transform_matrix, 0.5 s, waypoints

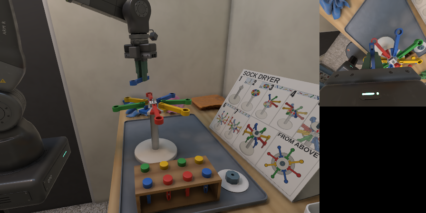R 492 107 268, 0 1 -100, 79 -62 0, 11. Base. Camera 461 -539 396, 13 92 -36, 99 -16 -4
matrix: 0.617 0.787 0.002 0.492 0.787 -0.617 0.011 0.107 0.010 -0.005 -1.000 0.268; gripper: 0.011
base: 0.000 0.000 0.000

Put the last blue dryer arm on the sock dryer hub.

matrix: 0.692 0.722 0.001 0.472 0.722 -0.691 0.004 -0.026 0.004 -0.003 -1.000 0.246; gripper: 0.000
